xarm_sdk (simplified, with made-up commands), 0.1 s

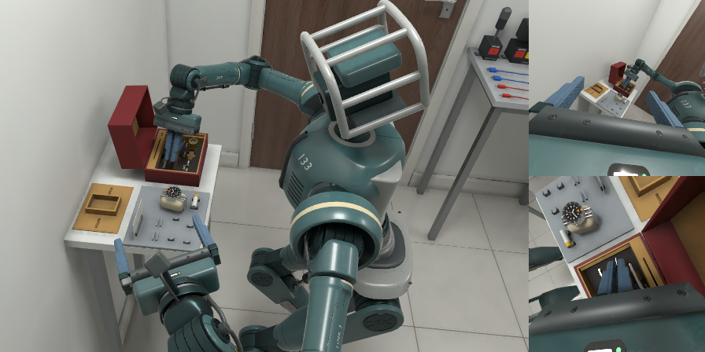R 455 -110 66, 10 46 -88, 98 -22 0, 6. L 351 383 347, 46 -88 -13, -88 -47 10, 110. Base. Camera 204 858 946, 0 -73 -68, -99 -9 9
right.set_servo_cartesian([454.6, -109.7, 66.5, -179.8, -28.1, 77.3])
right.set_gripper_position(46)
left.set_servo_cartesian([350.9, 382.6, 347.0, 142.5, -80.5, -24.8])
left.set_gripper_position(850)
base.move(0.0, 0.0, 0.0)

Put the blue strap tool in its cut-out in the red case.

right.set_servo_cartesian([450.7, -120.0, 53.5, -179.5, -27.7, 88.2])
right.set_gripper_position(39)
